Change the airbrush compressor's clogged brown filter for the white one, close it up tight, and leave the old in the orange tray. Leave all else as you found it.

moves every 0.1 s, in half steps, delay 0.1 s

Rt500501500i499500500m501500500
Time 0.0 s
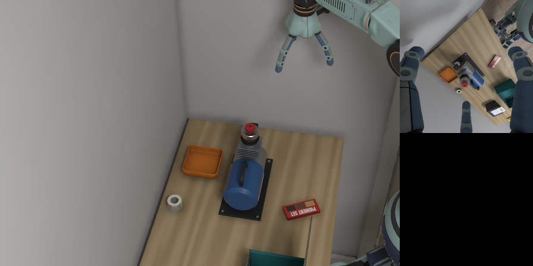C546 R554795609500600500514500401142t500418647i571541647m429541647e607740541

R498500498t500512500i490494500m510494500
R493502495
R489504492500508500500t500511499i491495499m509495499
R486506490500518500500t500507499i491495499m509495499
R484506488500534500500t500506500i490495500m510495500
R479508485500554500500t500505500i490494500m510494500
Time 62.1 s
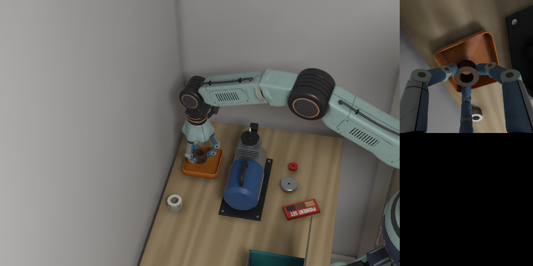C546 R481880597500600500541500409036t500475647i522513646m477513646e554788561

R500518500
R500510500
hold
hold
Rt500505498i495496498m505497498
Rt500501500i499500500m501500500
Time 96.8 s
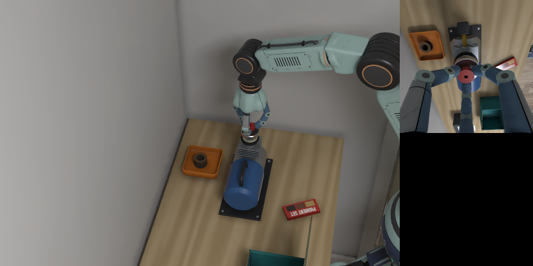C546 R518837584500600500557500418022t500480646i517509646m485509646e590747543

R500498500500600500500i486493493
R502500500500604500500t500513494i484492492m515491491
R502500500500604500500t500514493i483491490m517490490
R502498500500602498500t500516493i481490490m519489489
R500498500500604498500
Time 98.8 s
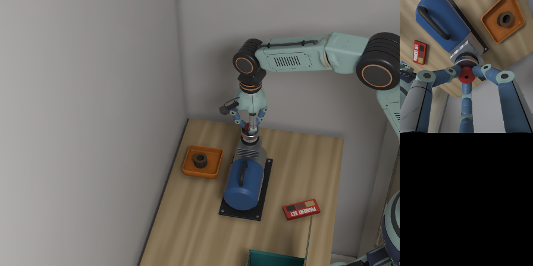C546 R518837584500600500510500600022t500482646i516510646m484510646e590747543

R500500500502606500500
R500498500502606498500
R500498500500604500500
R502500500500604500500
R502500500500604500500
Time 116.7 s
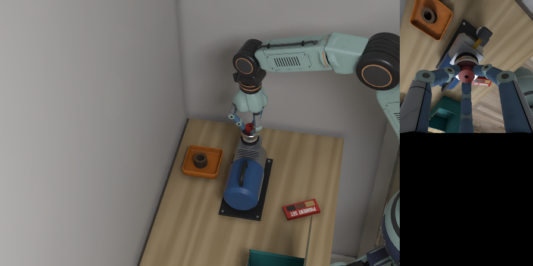C546 R518837584500600500599500490026t500479647i518512647m483510647e590747543

R502500500500402500500
R500500500500394500500t500498500m497502500
R498500500500392500500m497501501
R500500500498392500500t500498501i501500501
R500500500498392500500
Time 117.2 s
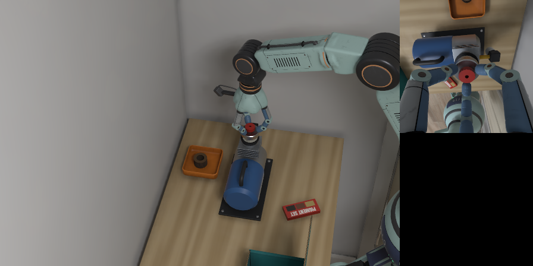C546 R518837584500600500560500580034t500475646i521513646m478513646e590747543

R500500500500392500500
R500500500500392500500
R500500500500392500500
R500500500498390500500
R500500500498392500500
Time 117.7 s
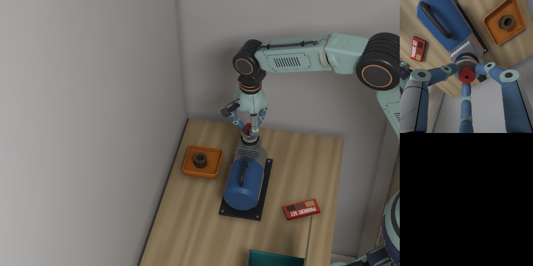C546 R518837584500600500464500593035t500474647i522513647m478512647e590747543

R500500500500392500500
R500500500500392500500
R500500500500392500500
R500500502500394500500
R500500500498392500500
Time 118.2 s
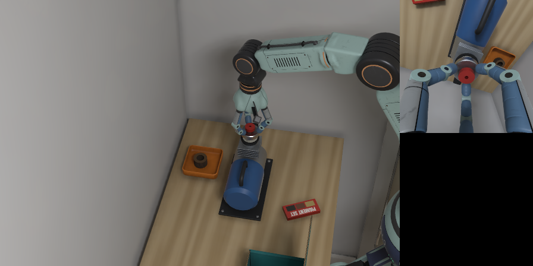C546 R518837584500600500404500529035t500474647i522513647m478512647e590747543

R500500500498392500500
R500500500500392500500
R500500500500390500500
R500500500500392500500
R500500500500392500500
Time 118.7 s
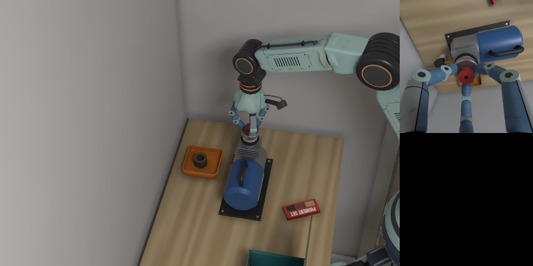C546 R518837584500600500432500427035t500474647i522513647m478512647e590747543

R500500500500392500500
R500500500500392500500
R500500500500392500500
R500500500498392500500
R500500500498400500500
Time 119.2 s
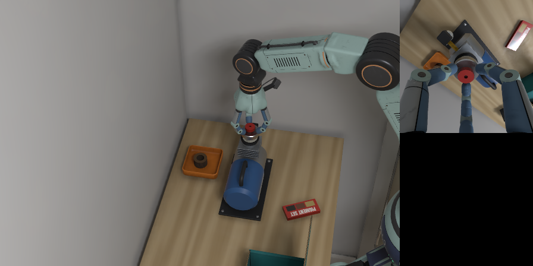C546 R518837584500600500527500404035t500474647i522513647m478512647e590747543

R500500500500438500500
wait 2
R500500500500500500500
hold
Rt500505500i495497500m504498500
hold
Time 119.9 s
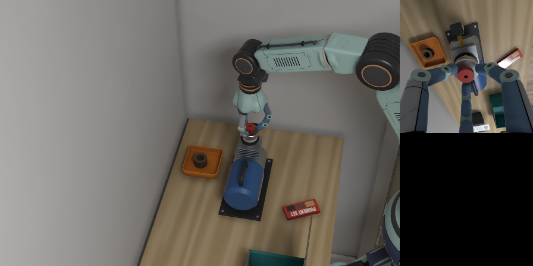C546 R518837584500600500552500415034t500475647i521513647m478512647e590748543

Rt500505500i495497500m505497500
Rt500505500i495497500m505497500
Rt500501500i495497500m505497500
Rt500504498i495497498m504498498
Rt500511495i487492492m513493493
Rt500519491i479487486m521488486
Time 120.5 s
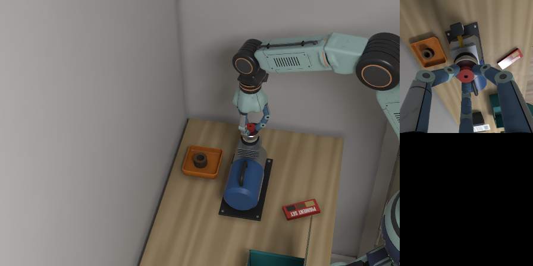C546 R518837584500600500552500414024t500479647i517510648m483510648e590747543

R500500500500506500500t500520490i476486484m524487485
R500500500500532500500m523487485
R500500500500564500500
R500498500500586500500
R500498500500596500500
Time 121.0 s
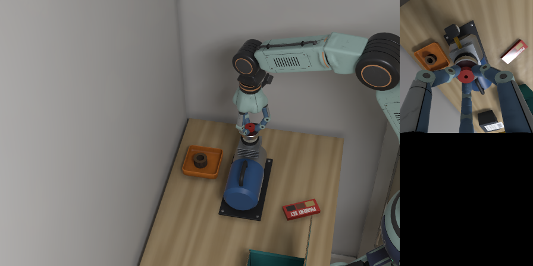C546 R518837584500600500530500405021t500481646i516509646m485510646e590748543

R502498500500600500500
R502498500502600500500
R502498500502602500500
R502498500500602500500
R502498500500600500500
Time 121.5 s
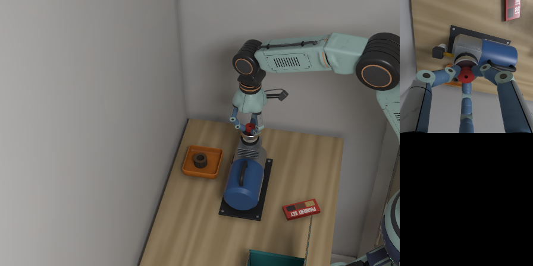C546 R518837584500600500435500424021t500481646i516509646m484510646e590747543

R502498500500600500500
R502498500500602500500
R502498500500602500500m522485486
R502498498500602500500
R502498498500600500500
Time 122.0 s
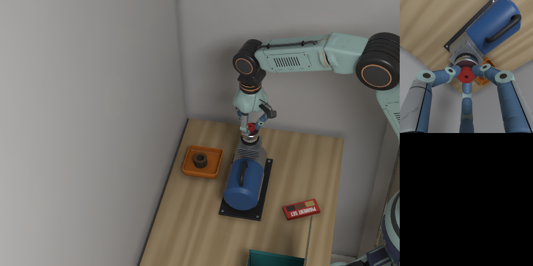C546 R518837584500600500400500509021t500481646i516509646m485510646e590747543

R502498498500600500500
R502498498500600498500
R502498498500602498500
R502498498500600500500
R502498498500602500500i476488485m521484485
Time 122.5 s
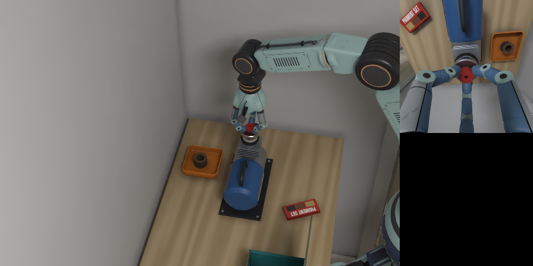C546 R518837584500600500448500585021t500481646i516509646m485510646e590747543

R502498498500602500500
R500498498502598500500i474490484m519482485
R500498498502596500500
R500498498500586500500i473492484m518480486
R500498498500576500500
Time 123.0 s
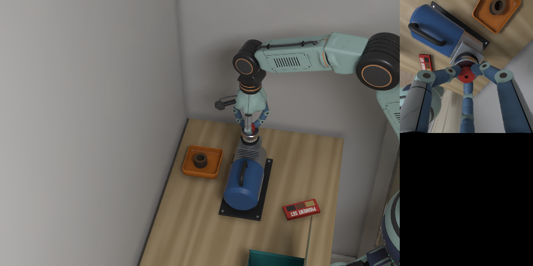C546 R518837584500600500528500596021t500481646i518507646m487512646e590747543

R500498500500568500500i471494484m516478486
R502498498500560500500i471496485m515475486
R504498497500552500500i471499485m514473485
R504496497500544500500i471502486m513471485
R502496498500526500500
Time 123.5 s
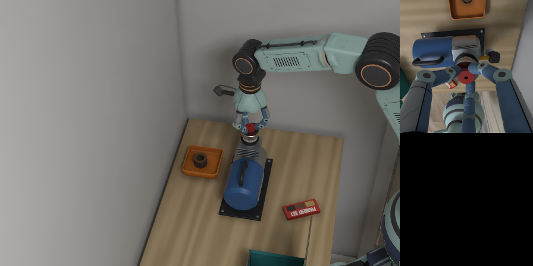C546 R518837584500600500579500561021t500482646i517502645m489515646e590747543

Rt501518491i471504486m512469485
R503498495
Rt501518491i470506486m512469484
R503496495500502498500t501514494i477502490m511476489
Rt500505498i493500497m505493497
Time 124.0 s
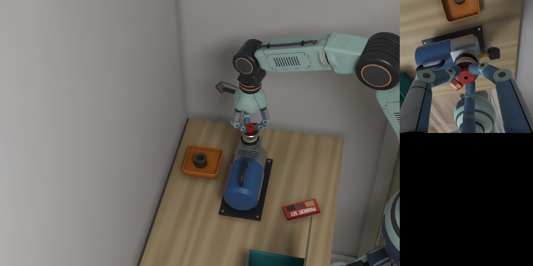C546 R518837584500600500584500555021t500481646i516505646m489515646e590748543

R501498496500502500500t500500499i503495500m499501500
Rt500498499i505496499m497502500
Rt500496499i504499499m494502500
Rt500483500i515508500m481506501
Rt500478500i522516499m477507501
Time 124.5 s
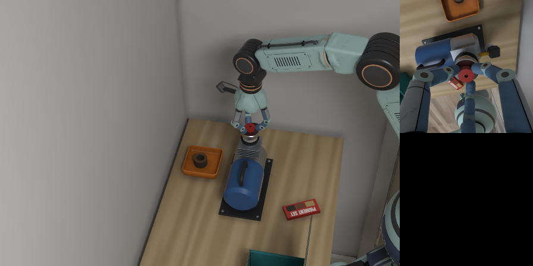C546 R518837584500600500584500554027t500478646i520507646m487517645e590747543

Rt500483500i518514500m480505500
Rt500492500i508508500m489502500
Rm495500500
hold
R500498500
R500496500
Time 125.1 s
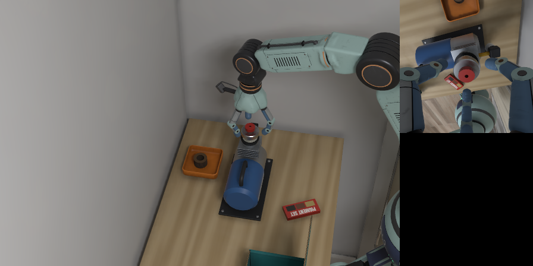C546 R518837584500600500584500554070t500457646i538521646m463522647e590747543

R500484500
R500470500
R500452500
R500436500
R500426500
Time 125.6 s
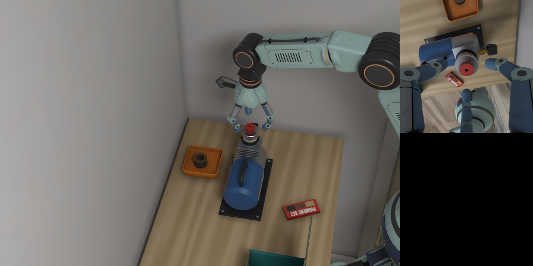C546 R518829584500600500584500554070t500457646i538521646m463522647e592746542

R500424500
R500438500
R500452500
R500476500
hold
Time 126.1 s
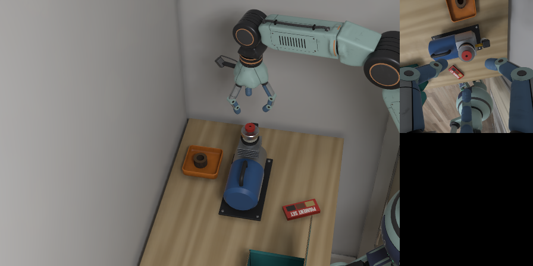C546 R518812584500600500584500554070t500457646i538521646m463522647e594745541

hold
hold
hold
hold
hold
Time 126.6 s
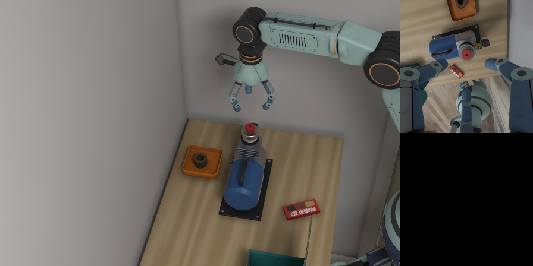C546 R518812584500600500584500554070t500457646i538521646m463522647e594745541

hold
hold
hold
hold
hold
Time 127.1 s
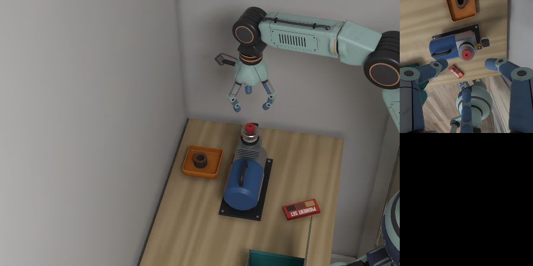C546 R518812584500600500584500554070t500457646i538521646m463522647e594745541

done
